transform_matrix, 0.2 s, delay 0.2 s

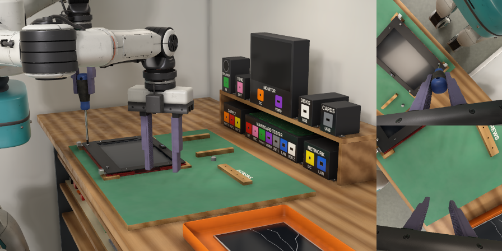R 395 -332 99, 0 0 -100, 82 -57 0, 50. L 291 117 187, 0 0 -100, -87 49 0, 31. Base. Camera 112 -1463 489, 28 93 -25, 96 -29 -2
right matrix: 0.568 0.823 0.004 0.395 0.823 -0.568 -0.002 -0.332 0.001 0.004 -1.000 0.099; gripper: 0.050
left matrix: -0.494 -0.870 0.004 0.291 -0.870 0.494 0.003 0.117 -0.005 -0.002 -1.000 0.187; gripper: 0.031
base: 0.000 0.000 0.000

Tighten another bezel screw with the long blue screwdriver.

right matrix: 0.568 0.823 0.003 0.395 0.823 -0.568 -0.002 -0.332 0.000 0.003 -1.000 0.098
left matrix: -0.993 -0.118 0.005 0.292 -0.118 0.993 0.001 0.116 -0.005 0.001 -1.000 0.184; gripper: 0.000
